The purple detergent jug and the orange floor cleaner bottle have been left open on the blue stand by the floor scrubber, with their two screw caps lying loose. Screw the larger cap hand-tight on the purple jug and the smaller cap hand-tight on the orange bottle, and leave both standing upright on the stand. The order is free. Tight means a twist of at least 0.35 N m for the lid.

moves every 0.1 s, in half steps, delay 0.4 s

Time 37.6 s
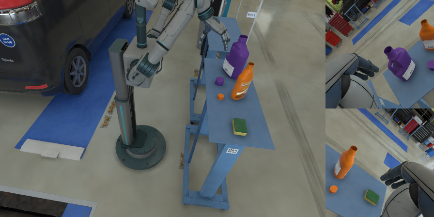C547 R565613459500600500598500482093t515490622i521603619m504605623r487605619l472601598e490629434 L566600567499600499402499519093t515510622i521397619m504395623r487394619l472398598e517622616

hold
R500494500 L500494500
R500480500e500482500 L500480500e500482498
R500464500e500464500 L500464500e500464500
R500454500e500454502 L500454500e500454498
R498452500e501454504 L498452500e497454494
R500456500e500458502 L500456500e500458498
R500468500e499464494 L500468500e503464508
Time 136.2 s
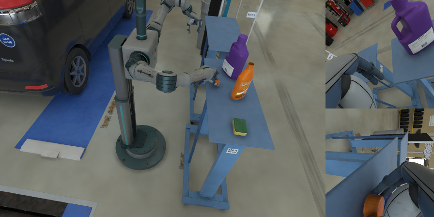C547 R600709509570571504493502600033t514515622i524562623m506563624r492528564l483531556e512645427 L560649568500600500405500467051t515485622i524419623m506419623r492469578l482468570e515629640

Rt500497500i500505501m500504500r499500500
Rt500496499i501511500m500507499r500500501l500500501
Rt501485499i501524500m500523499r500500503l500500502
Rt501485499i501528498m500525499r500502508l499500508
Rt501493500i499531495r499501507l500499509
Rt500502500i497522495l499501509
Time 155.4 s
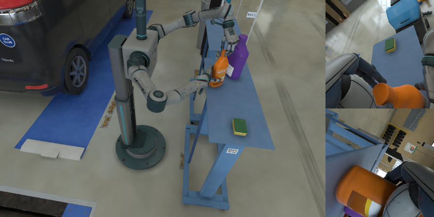C547 R600697510592528527471501596056t515514622i520584623m505585623r488585620l471601598e501668416 L601652508500600500475500597032t516480622i524433623m505433623r492472564l483469557e555641597

L500500502502516500500t498481495i499508499m501514495
Lt498484496i499506499m501512496
hold
hold
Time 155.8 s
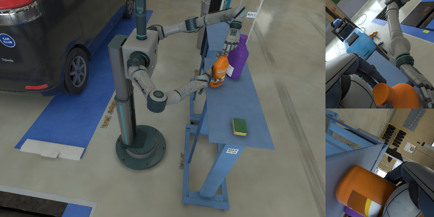C547 R600697510592528527471501596056t515514622i520584623m505585623r488585620l471601598e501668416 L601652508500600499537501593032t515480622i524433623m505433623r492472564l483469557e557643582

hold
Lt499488497i500504499m500509497
Lt500497499i500501500m500503499r500500499l500500501
Lt500501500i500499500m500499500r500501500l500500499
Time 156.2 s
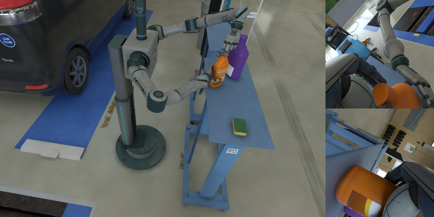C547 R600697510592528527471501596056t515514622i520584623m505585623r488585620l471601598e501668416 L601652509500600500544501590033t514480622i524433623m507432623r492472564l483469557e557642578

Lt500503500i500497500m500497500r499500500l501500500
Lt500505500i500494500m500494500r500500501l500500501
Ri500477498m499488498l500501500 Lt501508499i499487499m500488499r500500503l500500505
Lt501503500i499490500r500498507l500501507
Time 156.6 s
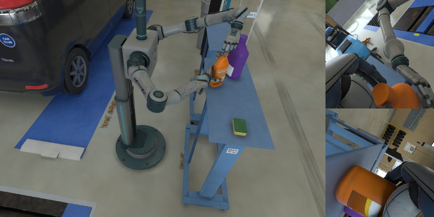C547 R600697510592528527471501596056t515514622i520584623m505585623r488585620l471601598e501668416 L601652509500600500543500590033t514480622i524433623m507432623r492472564l483469557e557642578

Lt501500500i500495500m500495500r499499507l500499509
Rt503537488l500499501 L500500500500496500500l500499505
L500500500500474500500t500498500r499499503l500499504
Rl500498501 L500500500500448500500r500499503e505510564
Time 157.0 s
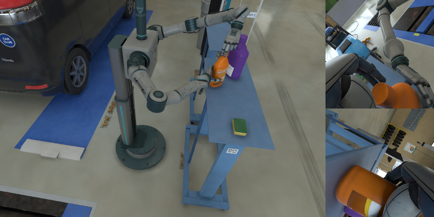C547 R600697510592528527471501596056t515514622i520584623m505585623r488585620l471601598e501668416 L601652509500600500543500590042t514484622i524428623m507427623r492472565l483469557e557642578

L500498502500422500500r500499503l500499502
L500498502498406500500r500499503l500499502
Rt503537489l500501499 L500500500498400498500l500499502e480478574
L500500500498398498500l500499504
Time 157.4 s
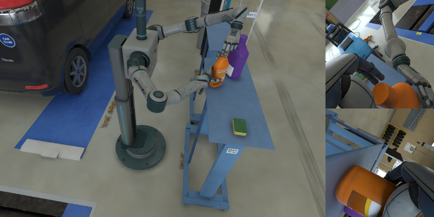C547 R600697510592528527471501596056t515514622i521584623m504585623r488585620l471601598e501668416 L601652508500600500536500593050t515485622i524420623m507420623r491471574l483469565e557642581

L500500498498398498500e470452529
Rl500502499 L500500500498398498500
L500500500500398498500e467436483
L500498500500400500500l500500501
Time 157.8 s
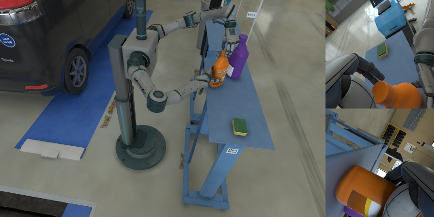C547 R600697510592528527471501596056t515514622i521584623m504585623r488585620l471600599e501668416 L601652509499600501473499596050t515485622i524421623m507420623r491469577l482468567e555640598

L500500500500402500500e463432439
L500498502502398498500
L500498502502398498500e459446401
L500498500502404498500
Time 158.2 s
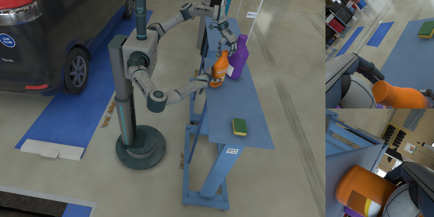C547 R600697510592528527471501596056t515514622i521584623m504585623r488585620l471602598e501668416 L601652509500600500419500559050t515485622i524421623m507420623r491469578l482468570e548628600

L500498498502422500500
L498496498500444500500e480494428
L498498500500472500500
hold
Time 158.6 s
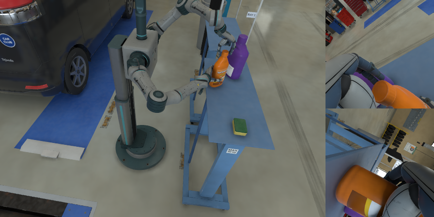C547 R600697510592528527471501596056t515514622i521584623m504585623r488585620l471603597e501668416 L601652509500600499402500480050t515485622i524421623m507420623r491469578l482468570e540615584

L500500502502498500500
hold
L500500498
Lt500496500i500505500m500506500
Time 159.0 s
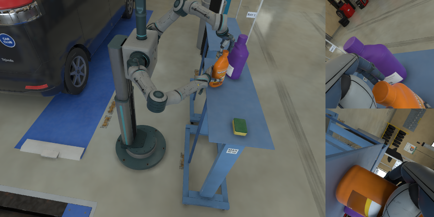C547 R600697510592528527471501596056t515514622i521584623m504585623r488585620l471603597e501668416 L601652509500600499419500441050t515485622i524421623m507420623r491469578l482468570e535612570

hold
Lt500496500i500505500m500506500
Li500506500m500506500
Li500506500m500506500
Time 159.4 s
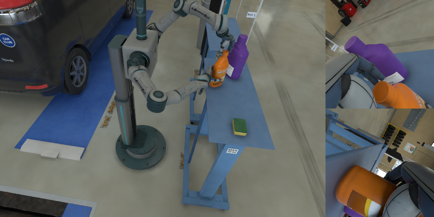C547 R600697510592528527471501596056t515514622i521584623m504585623r488585620l471603597e501668416 L601652509501600500420501440050t515485622i524421623m507420623r491469578l482468570e535612569

Lt500497500i500506500m500506500
Lt500496500i500502500m500501500
Lt500499500i500503500m500502499
Lt502482495i498511498m499511496r500500497l500500499
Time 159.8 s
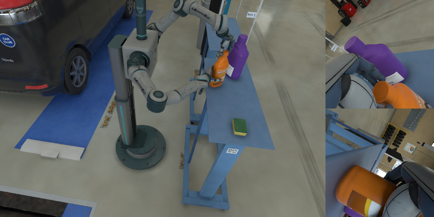C547 R600697510592528527471501596056t515514622i521584623m504585623r488585620l471603597e501668416 L601652509501600500420501440040t515481622i524426623m507426623r491469578l482468570e535612569

Lt503467487i497520495m499519492r500501496l501501497
L500500500500506500500t505458481i497524493m499523490l502501496
L500500500500526500500r500501496l502501496
L500500500498550500500t506459481i497525492m498524490r500501496l502500496
